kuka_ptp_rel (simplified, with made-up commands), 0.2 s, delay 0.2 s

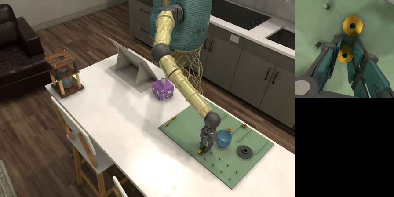R joints 94 42 57 57 110 67 -93, 925 -501 30, 0 0 -100, -97 -23 0, 23. Torso joints 763. Base. Camera 1538 -1265 1250, -63 38 -67, 51 86 1

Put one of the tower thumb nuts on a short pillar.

PTP_REL {A1 2.45, A2 1.09, A3 0.08, A4 1.88, A5 -0.35, A6 1.85, A7 -0.80}
GRIP(0.0)
